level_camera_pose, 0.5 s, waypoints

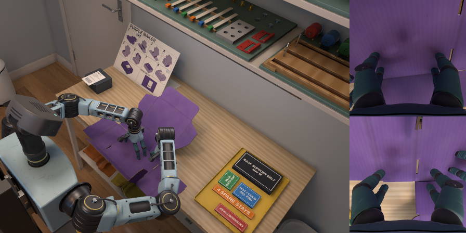R 41 1213 824, -2 100 1, -72 -2 70, 90, tips 18 -53 131, 19 53 132, -19 50 132, -19 -53 131. L -99 1235 932, 1 100 1, -59 0 81, 112, tips 18 64 132, 19 -65 132, -19 -62 132, -19 62 132. Base. Camera 2031, 6 73 68, 100 -8 0
R510803456498600501428498570090t500500500i500500500m500500500r500500500 L475809483501600501441500581112t500500500i500500500m500500500r500500500 B500500500

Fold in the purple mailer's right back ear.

R505794448494600505428492569091i500501500m500505499r500499500 L475811483500600500442500581112t501500500i500498500m500494498r500502500
